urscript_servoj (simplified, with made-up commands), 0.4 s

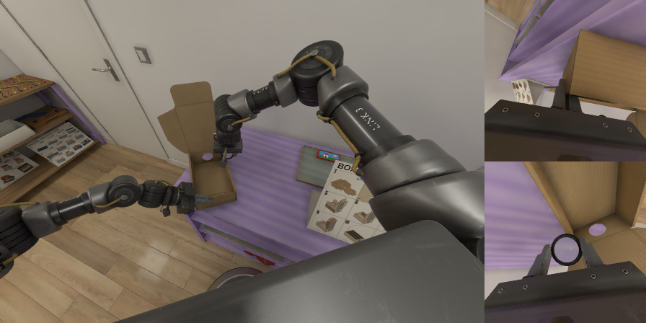R joints 101 7 -121 92 -58 -14 6, 613 -83 152, 41 -1 -91, 18 98 7, 54. L joints 61 36 -92 104 -32 0 54, 456 39 70, 1 -77 -64, 100 2 0, 3. Torso joints 788. Base. Head -15 50. Camera 125 -20 680, 62 -17 -77, -26 -97 0
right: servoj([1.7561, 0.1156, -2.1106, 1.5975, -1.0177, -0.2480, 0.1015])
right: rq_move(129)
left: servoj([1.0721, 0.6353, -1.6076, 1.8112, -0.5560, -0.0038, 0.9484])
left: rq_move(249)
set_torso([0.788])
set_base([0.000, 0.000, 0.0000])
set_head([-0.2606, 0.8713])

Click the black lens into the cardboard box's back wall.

right: servoj([1.5715, -0.1157, -2.2025, 1.4108, -0.9225, -0.6805, -0.0291])
right: rq_move(153)
left: servoj([1.0741, 0.6331, -1.6068, 1.8110, -0.5593, -0.0043, 0.9525])
left: rq_move(255)
set_torso([0.787])
set_base([0.000, 0.000, -0.0002])
